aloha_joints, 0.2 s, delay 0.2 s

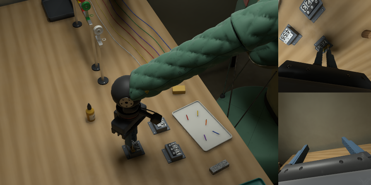R joints 79 24 -50 115 22 -76 -121, 815 41 381, 93 35 -7, 34 -93 -14, 110. L joints -29 143 5 103 135 -54 146, 737 487 57, 1 0 -100, 76 65 1, 14. Torso joints 447. Camera 859 1313 1114, -13 -69 -72, -97 22 -4
[-0.498, 2.487, 0.096, 1.801, 2.351, -0.946, 2.549, 0.12, 1.371, 0.411, -0.864, 2.012, 0.376, -1.320, -2.119, 1.00, 0.447]

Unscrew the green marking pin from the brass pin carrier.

[-0.513, 2.438, 0.143, 1.799, 2.288, -0.980, 2.334, 0.40, 1.370, 0.410, -0.865, 2.010, 0.375, -1.319, -2.119, 1.00, 0.447]
